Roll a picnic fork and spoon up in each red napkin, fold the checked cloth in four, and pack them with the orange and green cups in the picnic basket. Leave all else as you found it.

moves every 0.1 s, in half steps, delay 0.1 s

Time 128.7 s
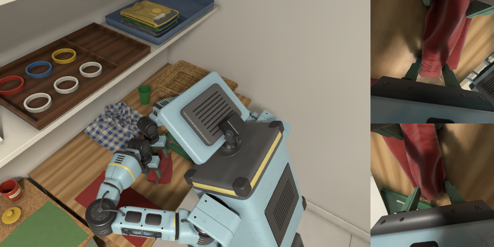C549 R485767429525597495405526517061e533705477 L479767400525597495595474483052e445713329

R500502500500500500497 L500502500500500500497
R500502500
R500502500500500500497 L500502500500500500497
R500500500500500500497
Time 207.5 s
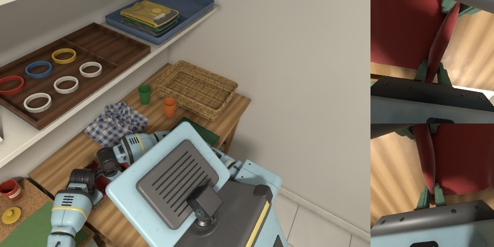C549 R436769387500600500418500557013e508714415 L418769364500600500583500444024e424713288

R500502500
hold
hold
hold
R500502500500500500497 L500500500502500501497
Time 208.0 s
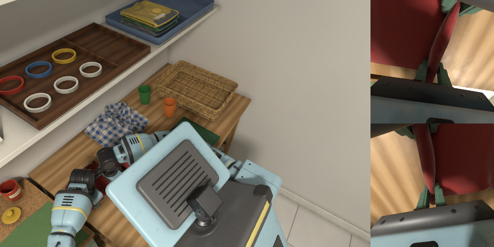C549 R436769387500600500418500557013e508715415 L418769364500600500583500444024e424713288

R500502500500500500496 L500500500502500501508
hold
L497500500500500500497
R503502500
R503502500498498499496
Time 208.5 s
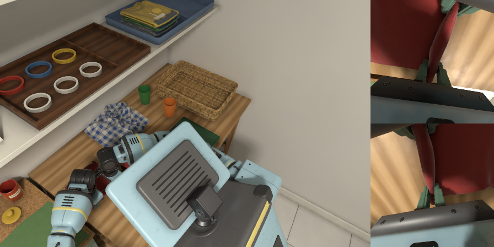C549 R436769387500600500418500557012e508715415 L418769364500600500582500443022e424713287

R502502501498498499508
R503502500501498498508
R501502498501498498508
hold
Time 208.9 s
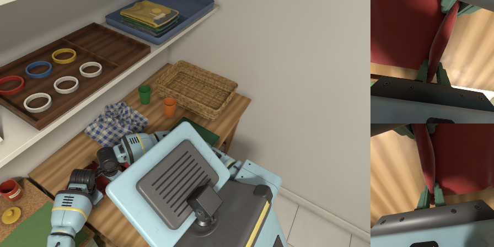C549 R436769387500600500418500557012e508715415 L418769364500600501582500443021e424713288

hold
hold
hold
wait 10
R502488501 L497486500
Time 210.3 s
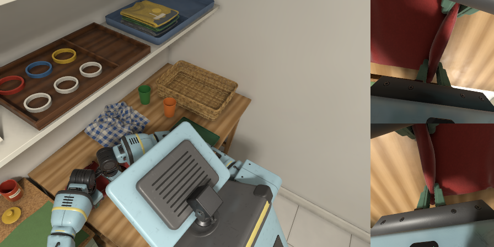C549 R436769387500600500418500557012e508715414 L418769364500600501582500443021e424713288

R503472500 L498472499
R503460500 L500460500
R504456498 L501456498
R506452499 L501452498497500500500
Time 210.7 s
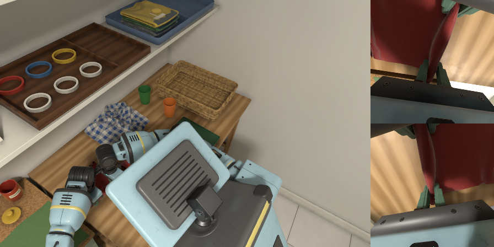C549 R436763387500600500418500557012e508712415 L418763364500600501582500443021e424711287

R508452496 L504450495
R512448494 L509448492
R519446489e508468506 L514446488e500468487
R522446484e511464509 L521446483500498500500e501466486
